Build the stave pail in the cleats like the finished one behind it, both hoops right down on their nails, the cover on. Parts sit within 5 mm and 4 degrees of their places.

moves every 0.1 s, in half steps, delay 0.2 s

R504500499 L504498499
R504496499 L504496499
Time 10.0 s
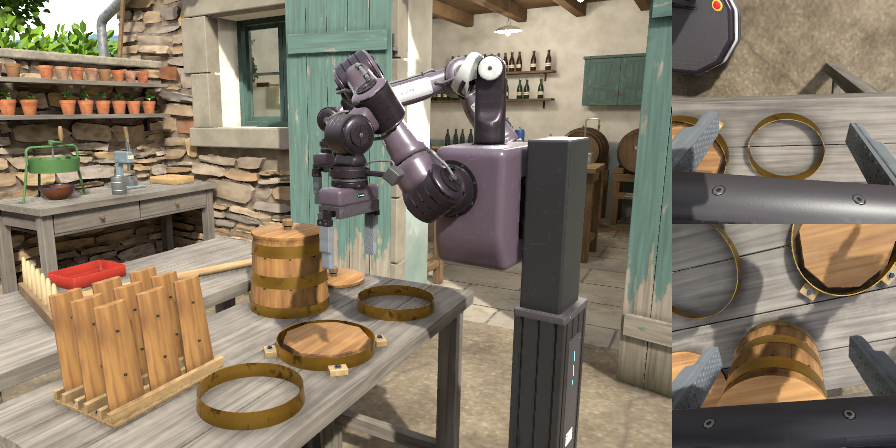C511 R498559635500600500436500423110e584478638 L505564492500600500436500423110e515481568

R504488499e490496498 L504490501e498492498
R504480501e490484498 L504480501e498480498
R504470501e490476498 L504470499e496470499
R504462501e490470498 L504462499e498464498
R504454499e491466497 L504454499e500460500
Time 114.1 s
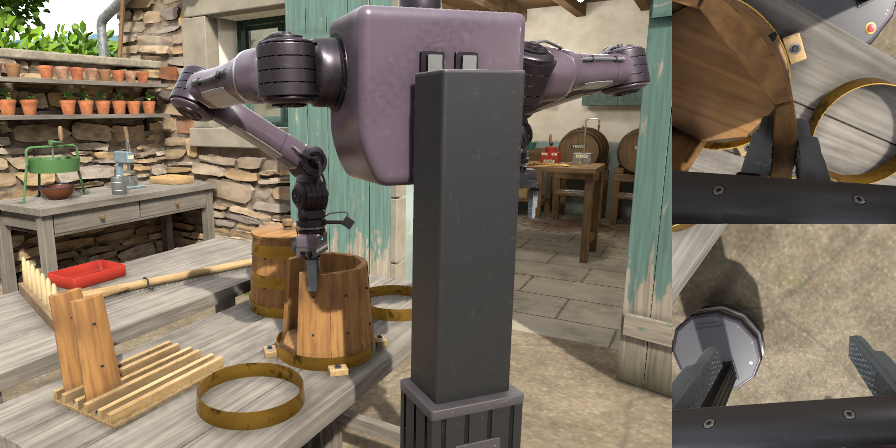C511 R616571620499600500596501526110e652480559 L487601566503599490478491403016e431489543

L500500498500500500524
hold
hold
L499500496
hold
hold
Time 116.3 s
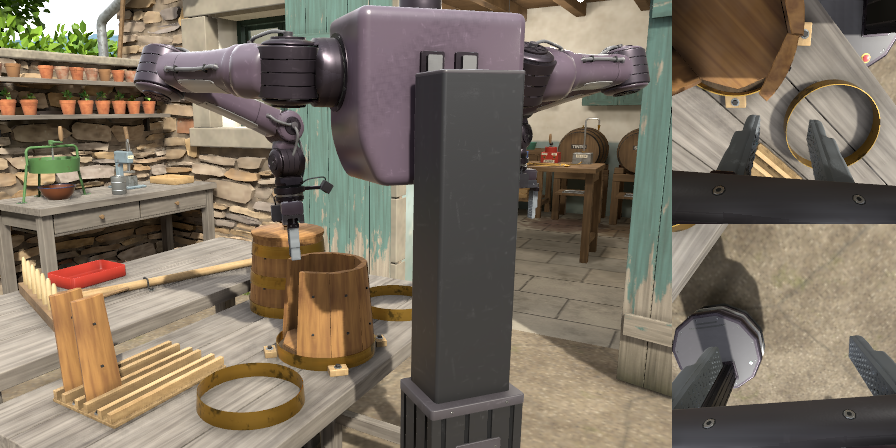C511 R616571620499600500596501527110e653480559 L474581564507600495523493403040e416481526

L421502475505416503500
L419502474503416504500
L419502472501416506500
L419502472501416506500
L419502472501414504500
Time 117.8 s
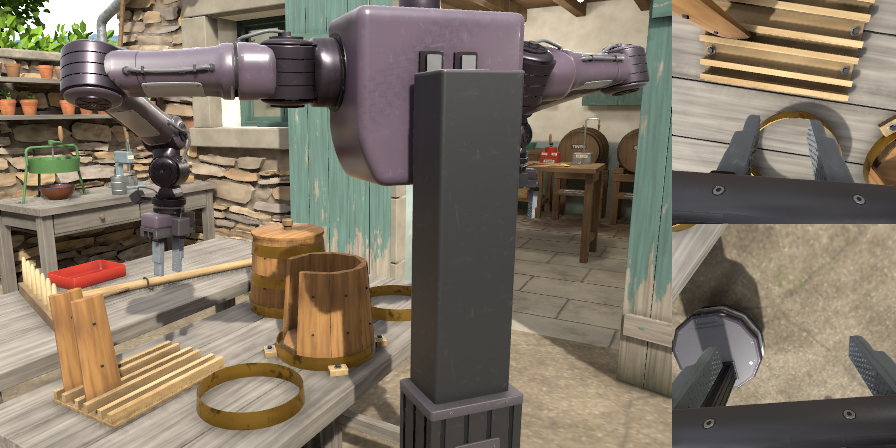C511 R616570619499600500596501526110e652480559 L407583542493600496543507590040e406484478

L425500471496414501500
L427500471496414501500
L429502470496416499500
L433502472496422499500e494500529
L440500479498432498500e497496531
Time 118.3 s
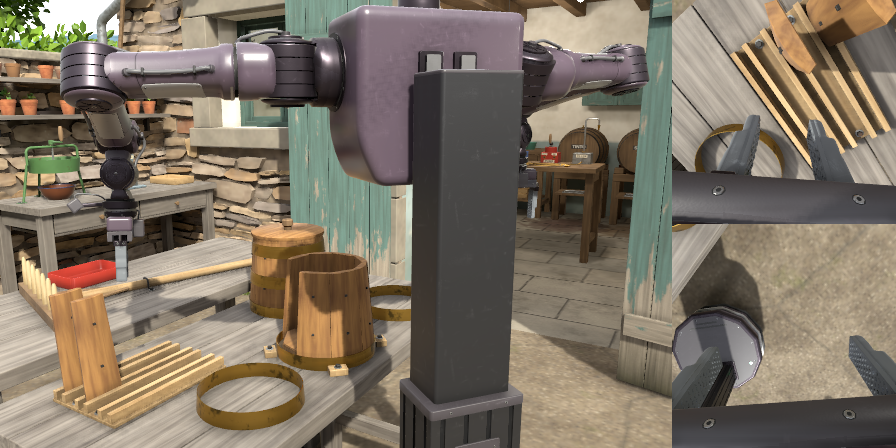C511 R616570619499600500596501526110e652480559 L384584534501599487455512588040e406485480

L453498483498446498500
L472500488498466500500
L487504494500484500500
L497508496500494500500
L501510496
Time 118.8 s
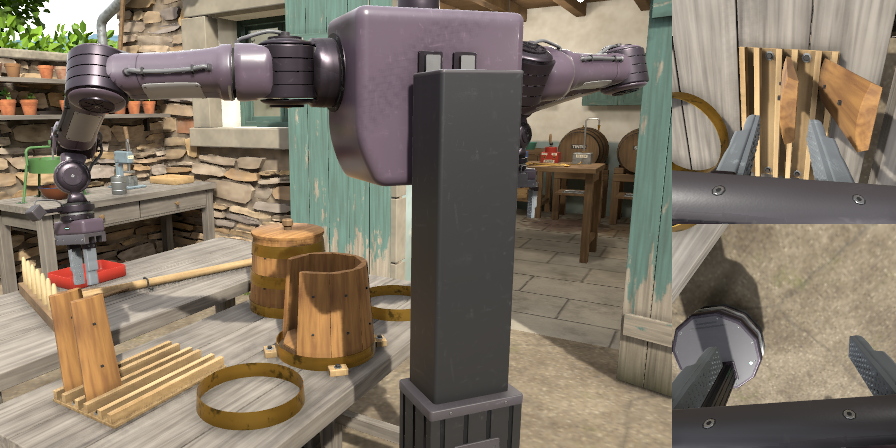C511 R616570619500600500596501527110e652480559 L371585529509599487418515556040e405485485

hold
L502500500
hold
hold
hold
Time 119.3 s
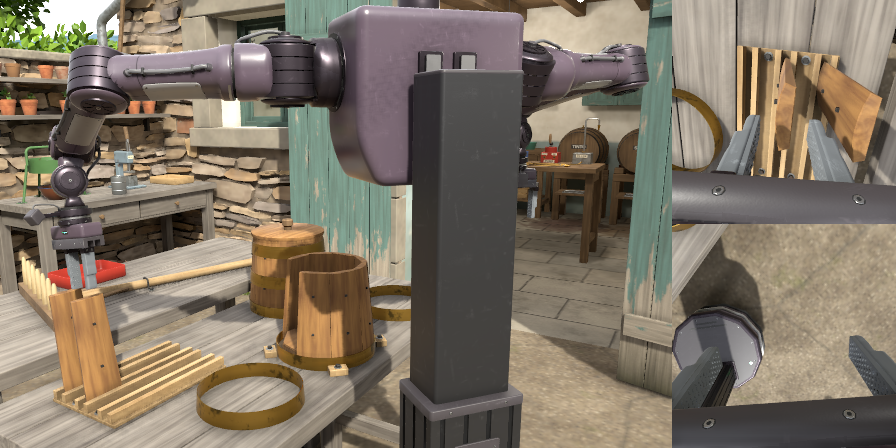C511 R616570619500600500596501526110e652480559 L370587529510599487417515554040e405486486

hold
L504498497
L504498499
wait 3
L503506495
L505518495
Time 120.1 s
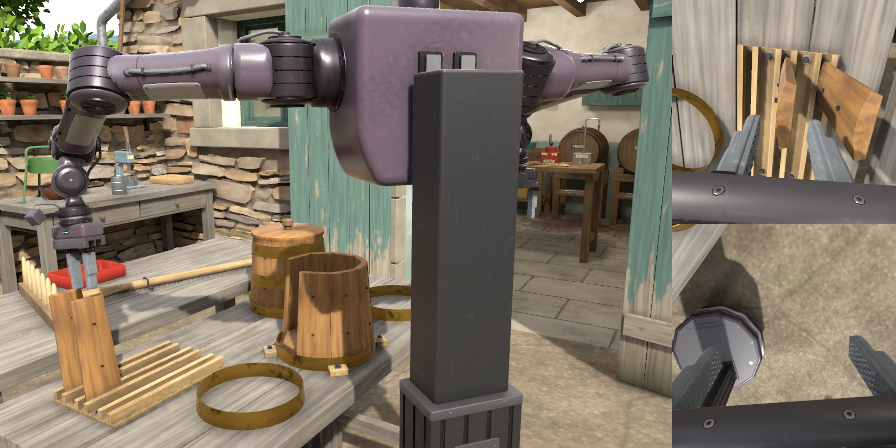C511 R616570619500600500596501526110e652480559 L371587529510599487417515554040e405486486

L505536493
L505548493500502500500
L507550493
L505544493
L505528493
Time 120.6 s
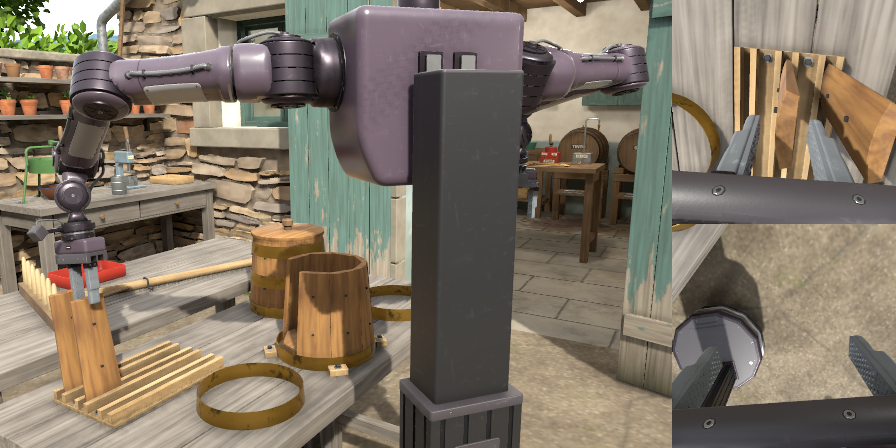C511 R616570619500600500596501526110e652480559 L372597528510599487418515554040e405489489

L503512495502502502460
hold
L502498498500500500500
hold
hold
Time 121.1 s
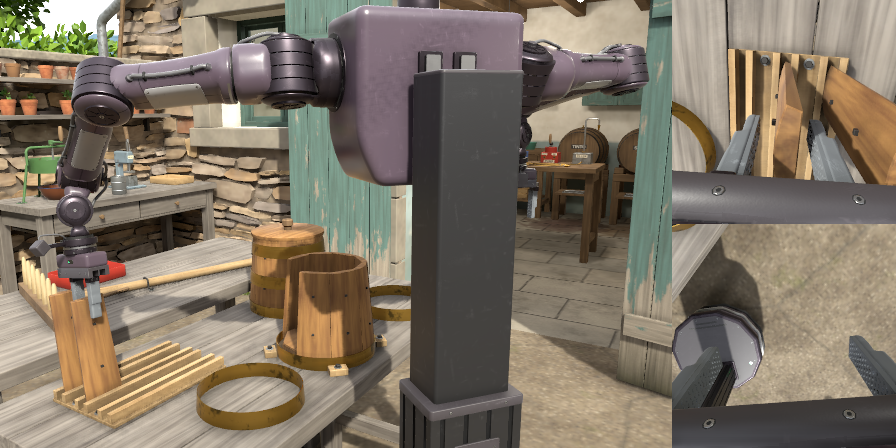C511 R616570619500600500596501526110e652480559 L372601527509599487418515555040e406490489

hold
hold
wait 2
L500488500
L498470500
L494440503
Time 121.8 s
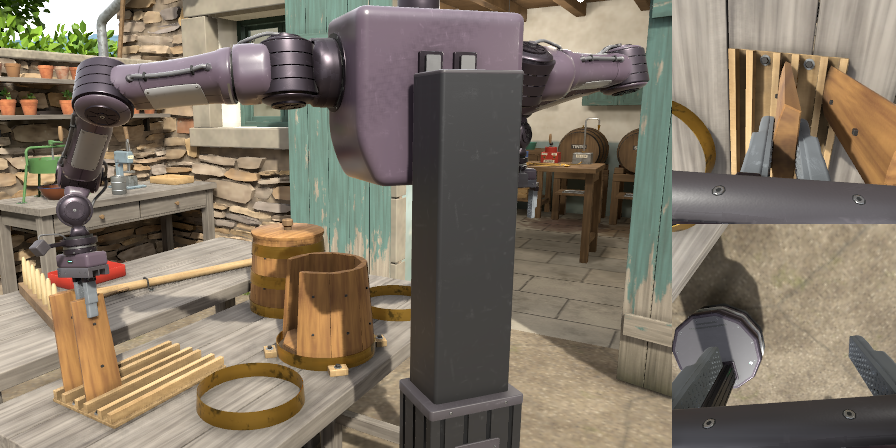C511 R616570619500600500596501527110e652480559 L372601528509599487418515555016e406490489

L493420505
L495420505
L501438506500504500500
L518466513500518500500
L540490526500532500500
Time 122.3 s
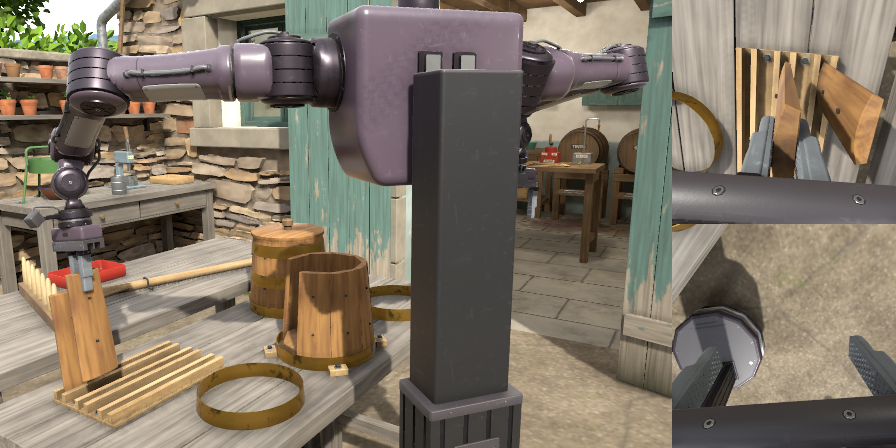C511 R616570619500600500596501526110e652480559 L370586529509599487418515555016e405486485

L569500542500552500500
Re495498505 L591502555502570502500e499492518
L601502564502578502500e501490530
L605502563502578500500e498496543
L605504563502580498500e500500553
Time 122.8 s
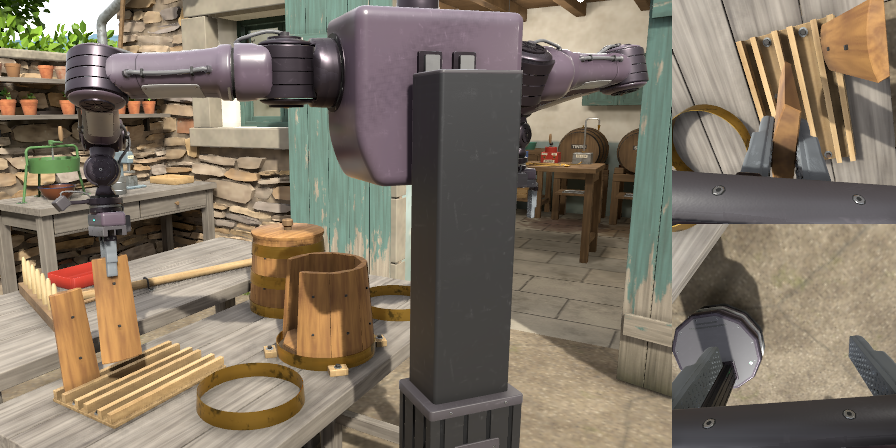C511 R615570619500600500596500527110e652480559 L384582538503599485446514583016e405484485

L603504565502580498500e505496562
L603504565502580500500e509496571
L603504565504580499500e516498577
L605504565502580498500e518498580
L605502565502580498500e525498585
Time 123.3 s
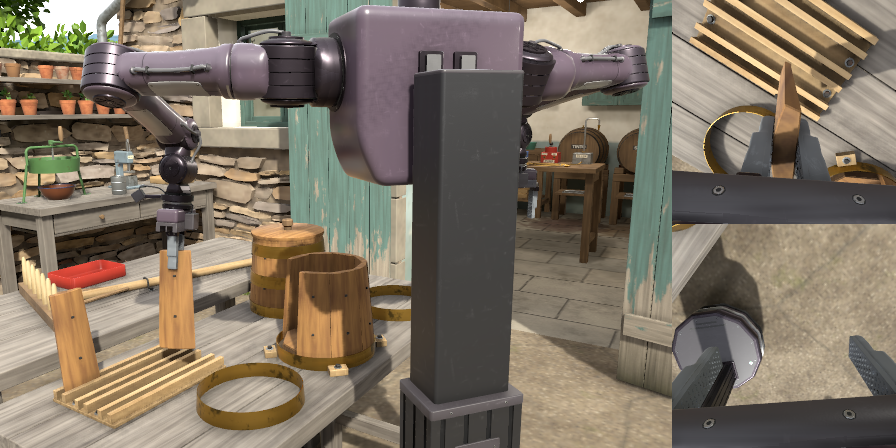C511 R616570619500600500596501526110e652480559 L413584557492599489520513597016e406483499

L603504567502580498500e531498586
L603504567502580498500e540500589
L603504565502580498500e545498584
L603502563502578498500
L594500559502570498500
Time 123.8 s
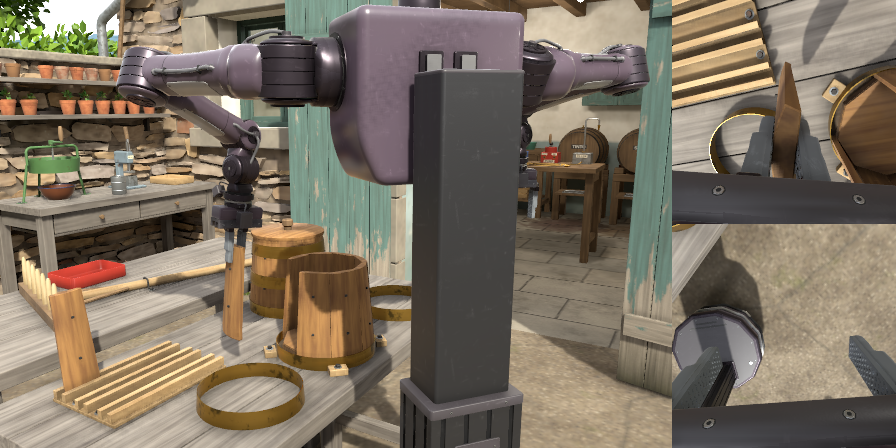C511 R616571620499600500596501526110e653480559 L442586576488599498583511555016e414483522

L578502547502558498500
L549504529502538498500
L522508513502520498500
L505520503
L499528496500502500500
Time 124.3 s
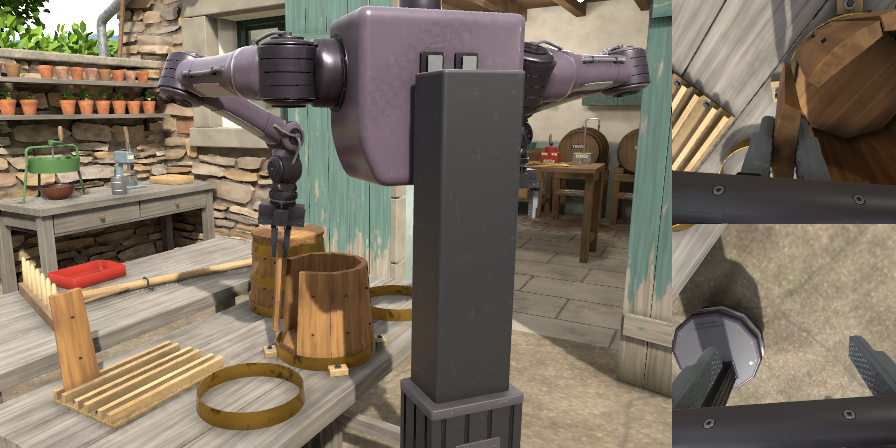C511 R616571620499600500596501526110e653480559 L465587591491599505600509499016e426483539

L499524496
L500512498
L499504496
hold
hold
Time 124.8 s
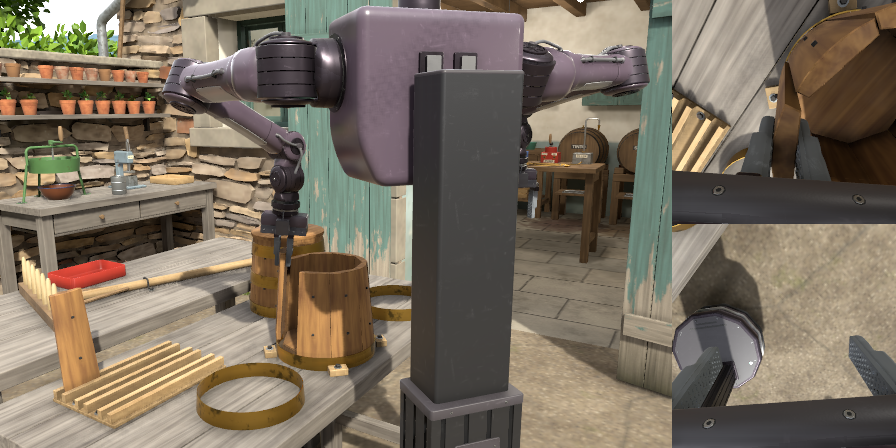C511 R616571620499600500596501527110e653480559 L466593591492600506600508495016e428486541

hold
hold
hold
L498498498
L495498497
hold
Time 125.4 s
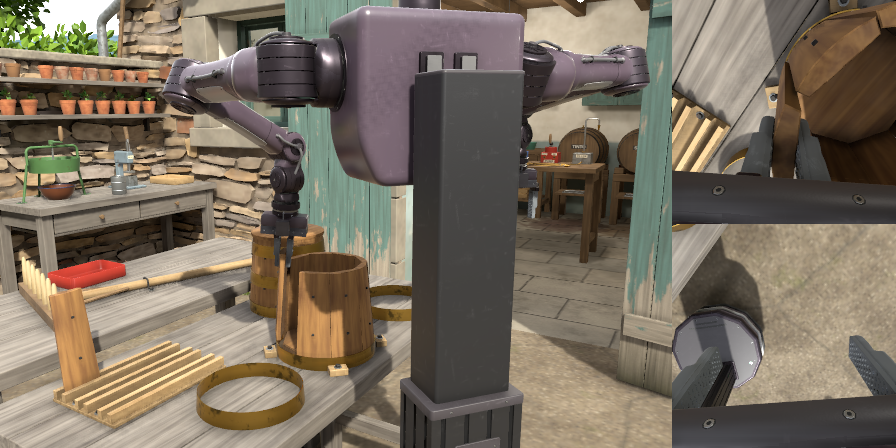C511 R616571620499600500596501526110e653480559 L466593591492600506600508495016e428486540

hold
hold
L500500498
L504502501
L507502503
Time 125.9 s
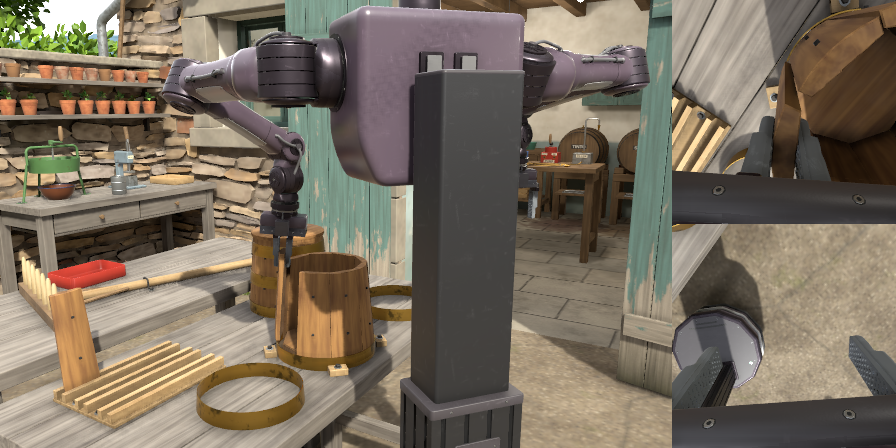C511 R616571620499600500596501527110e653480559 L466593591492600506600508495016e428486540

L509502503
L506504499
L502506498
L498508498
L497508496
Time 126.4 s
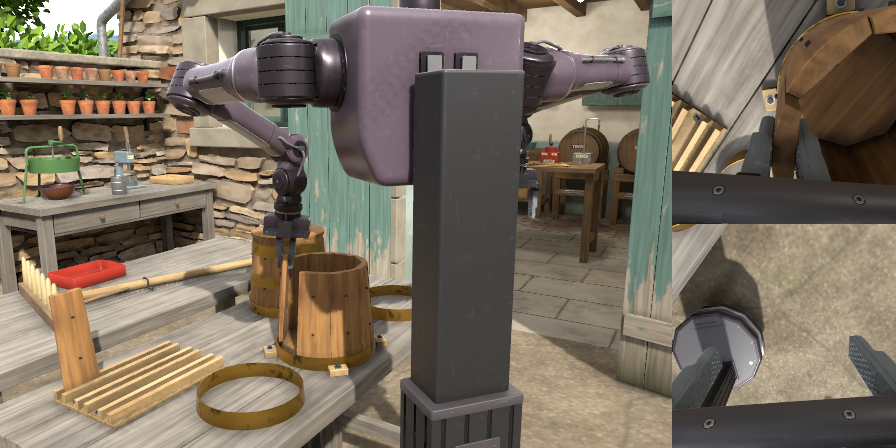C511 R616571620499600500596501526110e653480559 L468595592492600505600509495016e429487542

L499508496
L500508498
L500510498
L500508498
L499508496
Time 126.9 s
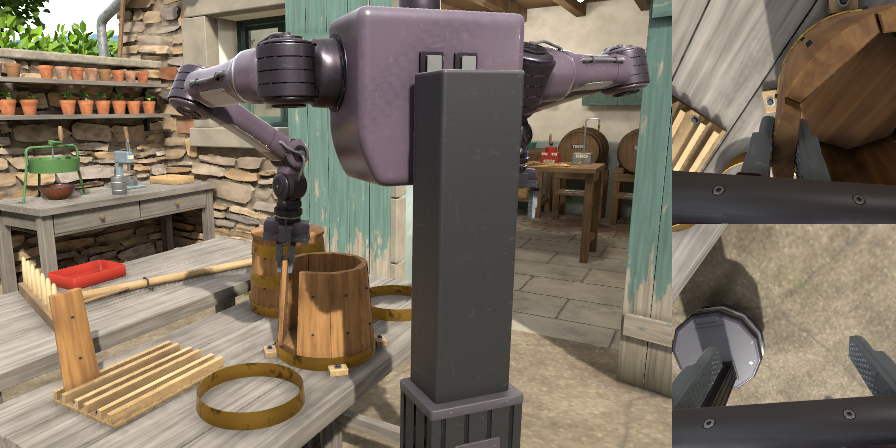C511 R616571620499600500596501527110e653480559 L467597592491599505599509495016e430489542

L497508496
L497508496
L500508498
L500506498
hold
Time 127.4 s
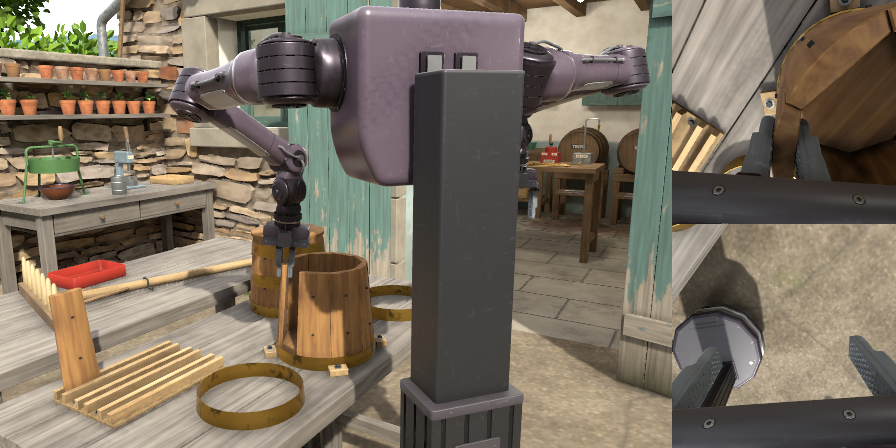C511 R616571620499600500596501526110e653480559 L467600592492600505600508495016e430490542

hold
hold
L498498498
hold
hold
hold
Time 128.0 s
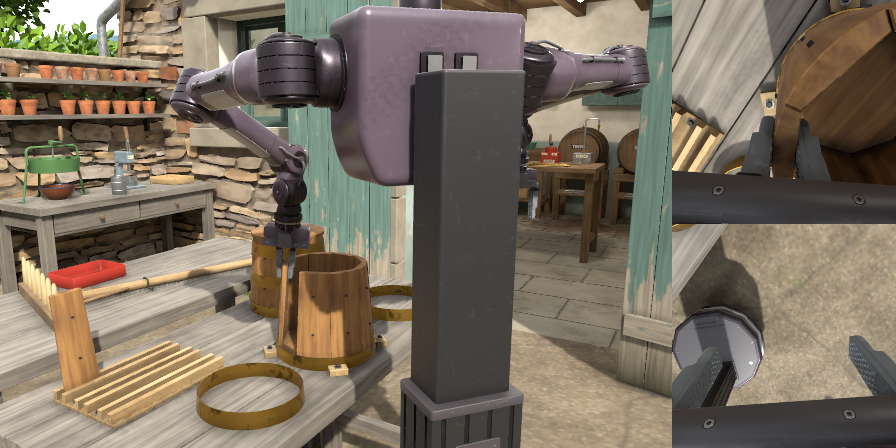C511 R616571620499600500596501526110e653480559 L467601592492599505599509495016e430491542

L500500498500500500524
hold
hold
hold
hold
hold
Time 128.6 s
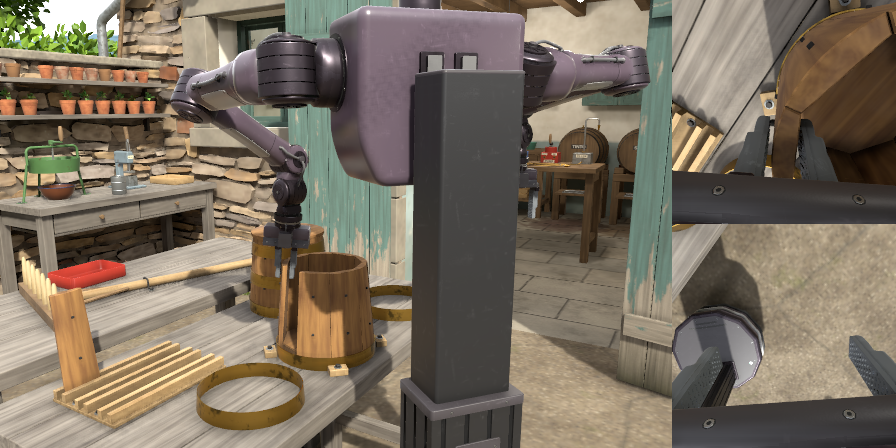C511 R616571620499600500596501526110e653480559 L467601592492600505600509495030e431491543

hold
L499490496
L499480494502500500500
L503456493
L505428493
L505420493
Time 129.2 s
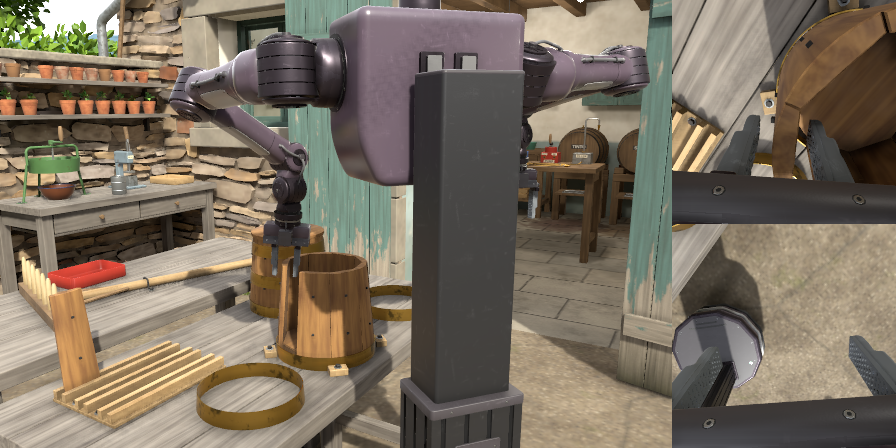C511 R616571620499600500596501527110e653480559 L467599592492599506600508495040e430490542

L503430491500498500500
L488456486498490500500
L467482481498478502500
L435498469500460502500
L409502457500442500500
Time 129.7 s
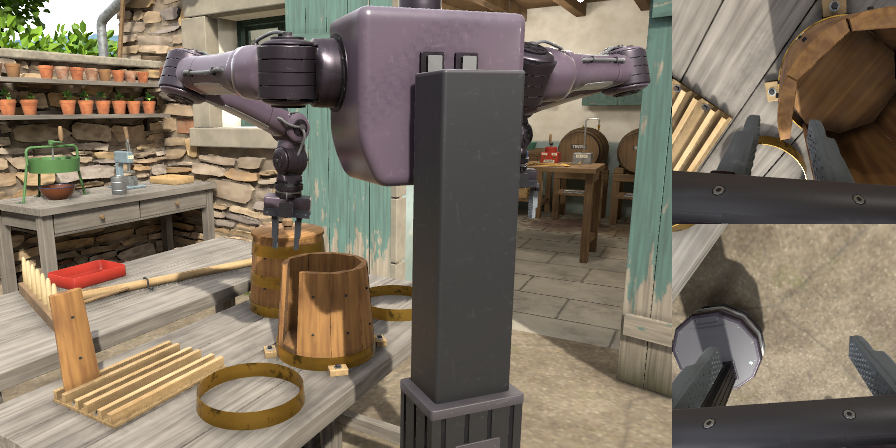C511 R616571619499600500596501526110e653480559 L468581590491599506600509498040e426481539

L393504447500432500500e456500438
L388504444500428502500
L388502444498428502500
L389502446498428502500
L389502446498426502500
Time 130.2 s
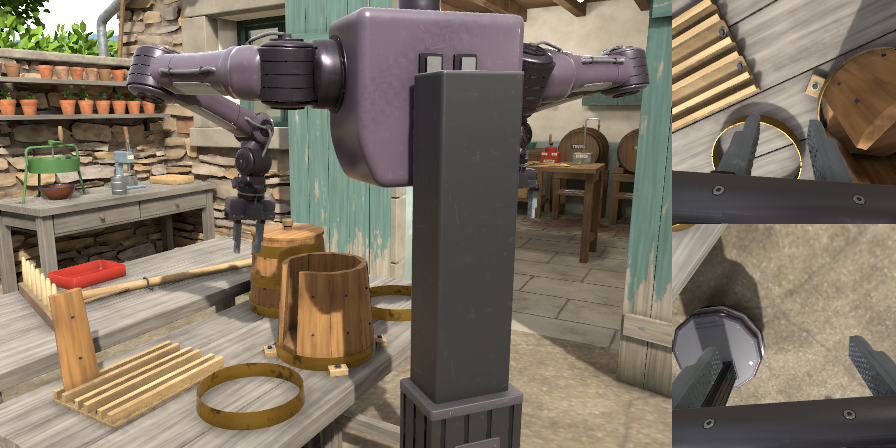C511 R616570619500600500596501527110e653481559 L443582579489599500586510551040e415482523

L389504446498426500500
L389504446498428500500e485502452
L389502446498428500500e488500461
L389502448498428502500e496504470
L391504446498428500500e497504478
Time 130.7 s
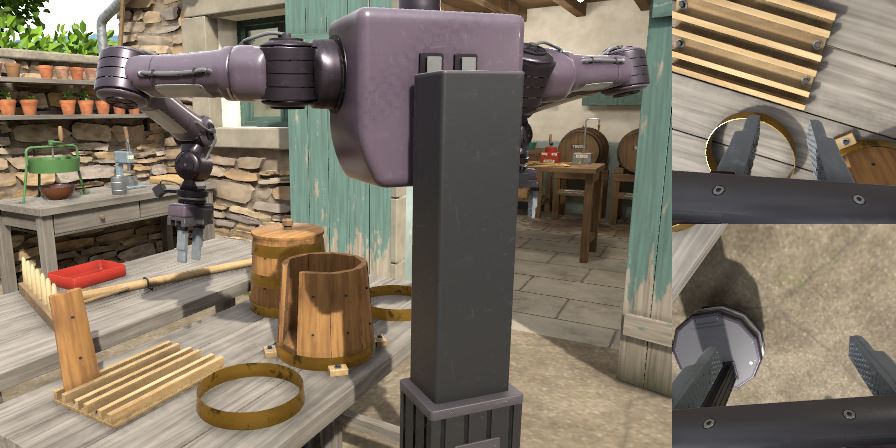C511 R616570620499600500596501526110e653480559 L412583565492599490532512594040e408483505

L393502447498428500500
L391500450498428500500
L393502449498428500500
L395502449498428500500
L406502456500436500500
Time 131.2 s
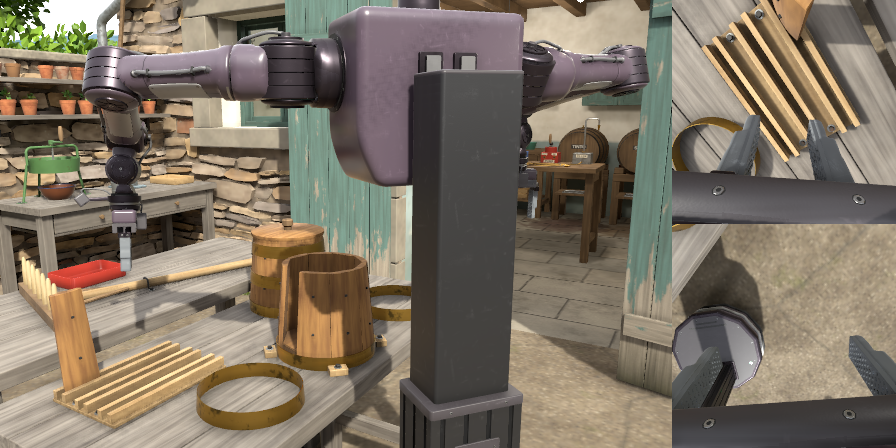C511 R616570619499600500596501526110e653480559 L381584551501599485463514592040e406485499

L424502463500448500500
L445502472498462500500e528530575
L467500483498476502500e525526561
L483500493501488504500
L495508495
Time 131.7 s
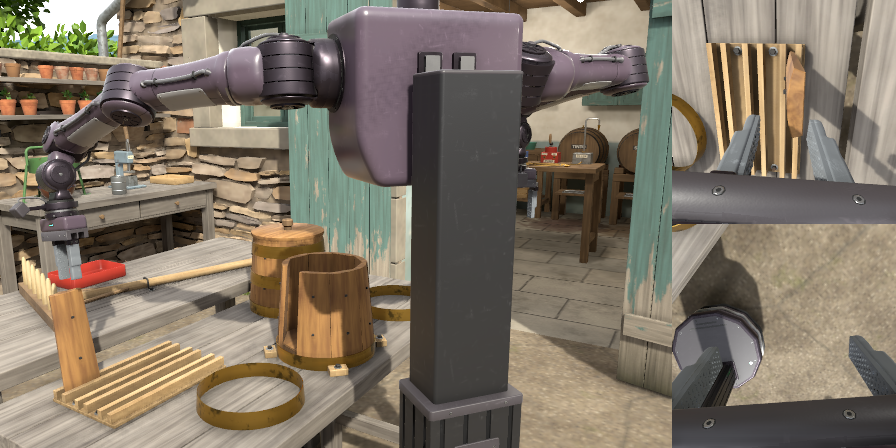C511 R615570619500600500596500527110e653480559 L357585540510599487420516558040e410492512

L501508496
hold
hold
hold
hold
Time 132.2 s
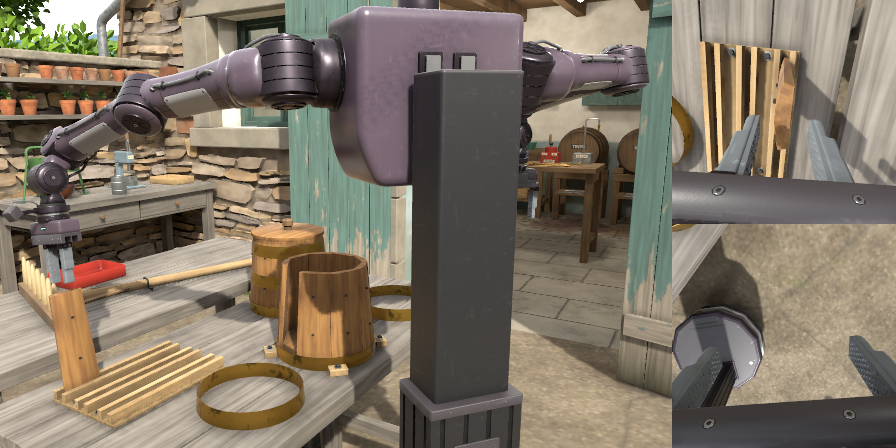C511 R616570619500600500596501526110e653480559 L354587540509599488417515554040e412495516

hold
L505506495
L507518493
L509536493
L509548491500502500500
L509548491
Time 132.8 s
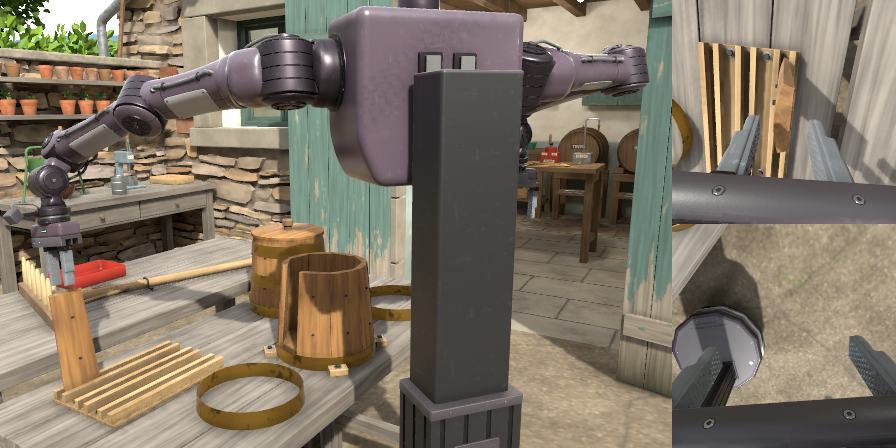C511 R616570619500600500596501527110e653480559 L355589539509599488417515554040e412496516

L509542493
L507528495
L505512495500500500460
L503502495
hold
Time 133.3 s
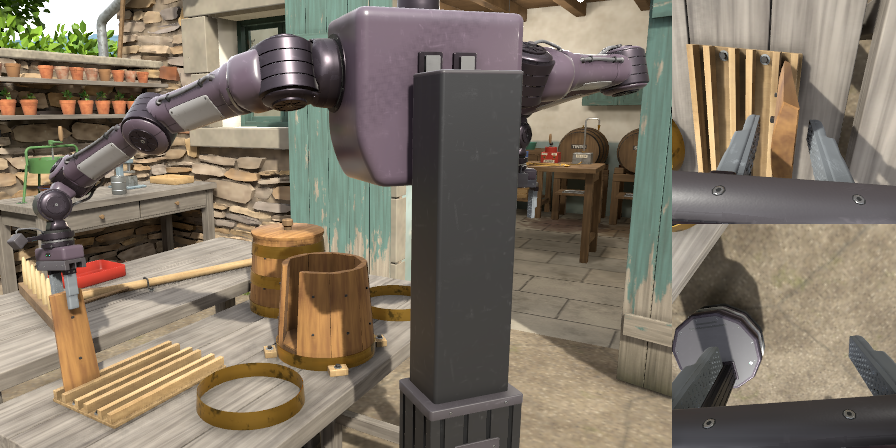C511 R616570619500600500596501526110e653480559 L356601538509599487418515555040e415504518

hold
hold
hold
L502496498
L502486500
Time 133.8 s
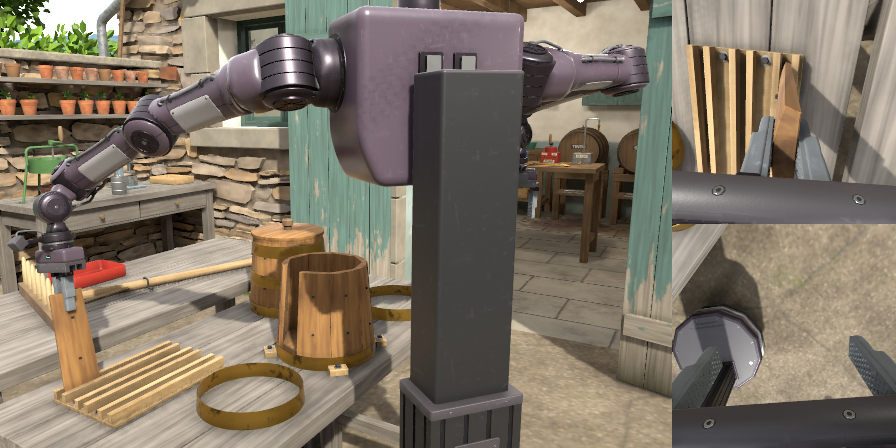C511 R616570619499600500596501526110e653480559 L356601538510599487417515554016e416505518

L498468500
L494432503
L491394505
L500384510e477420479
L518404513e474424459
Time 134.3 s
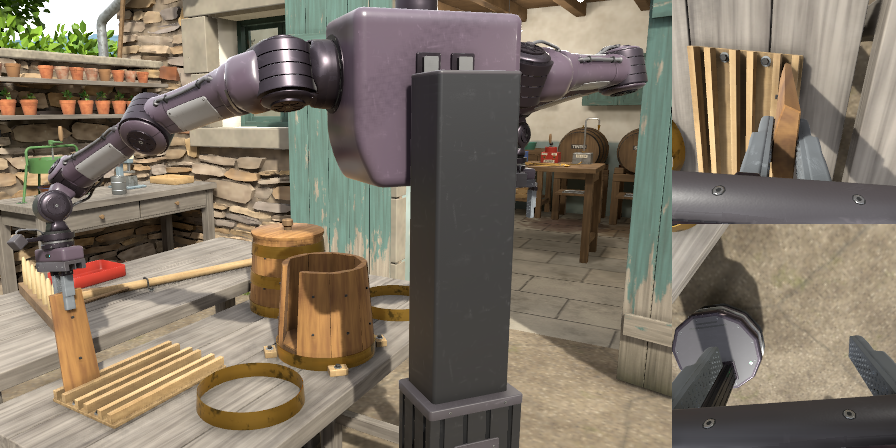C511 R615570619500600500596500527110e653480559 L356599538509599486417515554017e414502517

L550456509e474452435
L568488510
L575496515502506500500
L580498518502518500500
L586500523500534498500
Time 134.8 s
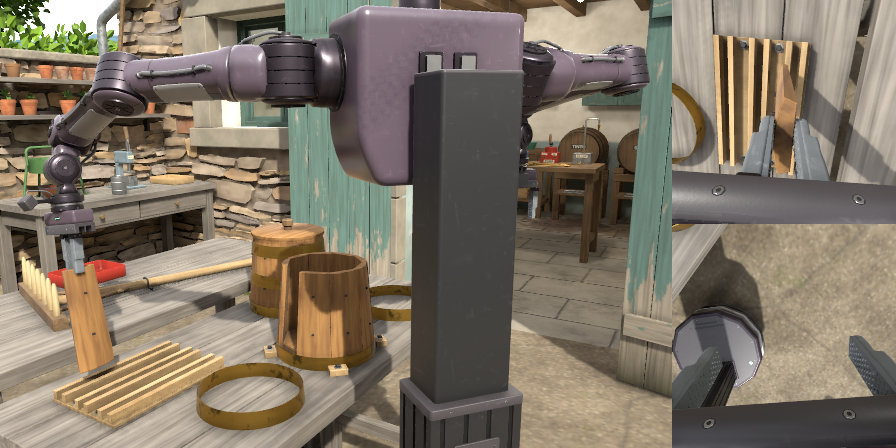C511 R616571619499600500596501526110e653480559 L365582542508599487418514555016e406485499

L598502532500552500500
L609504538502566500500
L615504539502574500500e500490514
L619504541502576500500
L619504541502574500500
